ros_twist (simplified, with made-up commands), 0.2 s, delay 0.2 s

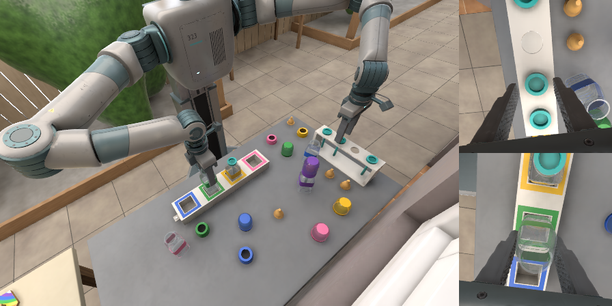R 418 -260 130, -1 0 -100, 100 -3 -1, 51. L 621 257 138, 0 0 -100, 0 -100 0, 54. Base. Camera 838 -400 760, -55 33 -76, 61 79 -10

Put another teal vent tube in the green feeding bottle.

right_twist: {linear: {x: -0.001, y: -0.001, z: -0.096}, angular: {x: 0.00, y: 0.00, z: 0.00}}
right_gripper: {position: 0.047}
left_twist: {linear: {x: 0.000, y: -0.001, z: -0.007}, angular: {x: 0.00, y: 0.01, z: 0.00}}
left_gripper: {position: 0.033}
cmd_vel: {linear: {x: 0.000, y: 0.000}, angular: {z: 0.00}}
